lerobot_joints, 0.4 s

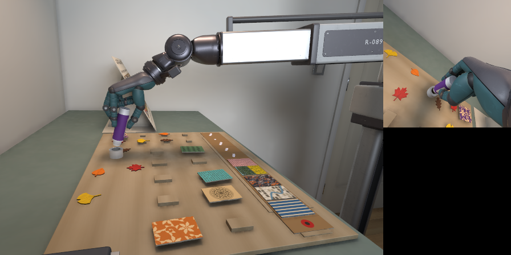R joints 17 84 199 13 -39 -17, 841 -200 961, 17 -1 -99, 98 -12 17, 19, tips 16 27 122, 24 61 123, 6 61 122, -8 29 64, -17 31 56. Torso joints 706. Base. Camera 880 365 1100, -37 -89 -26, -93 36 5
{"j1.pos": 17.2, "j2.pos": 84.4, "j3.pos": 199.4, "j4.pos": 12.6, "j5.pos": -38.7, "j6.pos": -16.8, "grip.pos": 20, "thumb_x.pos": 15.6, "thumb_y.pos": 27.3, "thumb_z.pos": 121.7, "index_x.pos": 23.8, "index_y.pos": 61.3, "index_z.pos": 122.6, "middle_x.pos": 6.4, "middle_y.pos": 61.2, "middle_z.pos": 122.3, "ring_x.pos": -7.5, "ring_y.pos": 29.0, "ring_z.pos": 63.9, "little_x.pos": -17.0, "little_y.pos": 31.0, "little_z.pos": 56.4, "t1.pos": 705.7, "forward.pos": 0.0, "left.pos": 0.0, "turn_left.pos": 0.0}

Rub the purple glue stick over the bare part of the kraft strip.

{"j1.pos": 17.0, "j2.pos": 84.3, "j3.pos": 199.5, "j4.pos": 12.1, "j5.pos": -38.2, "j6.pos": -15.9, "grip.pos": 4, "thumb_x.pos": 16.5, "thumb_y.pos": 45.7, "thumb_z.pos": 115.5, "index_x.pos": 22.5, "index_y.pos": 52.0, "index_z.pos": 119.8, "middle_x.pos": 6.0, "middle_y.pos": 52.1, "middle_z.pos": 118.3, "ring_x.pos": -7.7, "ring_y.pos": 29.2, "ring_z.pos": 62.7, "little_x.pos": -16.6, "little_y.pos": 31.0, "little_z.pos": 57.8, "t1.pos": 705.7, "forward.pos": 0.0, "left.pos": 0.1, "turn_left.pos": 0.0}
